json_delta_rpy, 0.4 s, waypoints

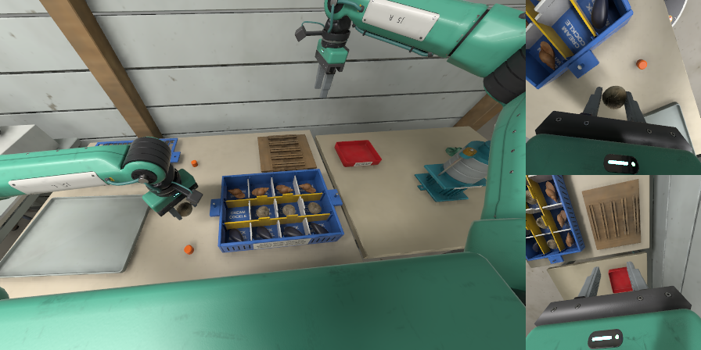R 677 -246 302, 1 0 -100, 100 1 1, 50. L 380 195 119, 1 1 -100, -72 69 0, 42. Base. Camera 128 -7 580, 61 -6 -79, -9 -100 0

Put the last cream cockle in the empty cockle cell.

{"right": {"position": {"x": -0.3, "y": -0.2, "z": 0.1}}, "left": {"position": {"x": 15.9, "y": -129.6, "z": -7.4}, "rotation": {"roll": -0.2, "pitch": -0.1, "yaw": -7.7}, "grip": 0.34}, "base": {"forward": 0.0, "left": -0.1, "turn_left": 0.0}}
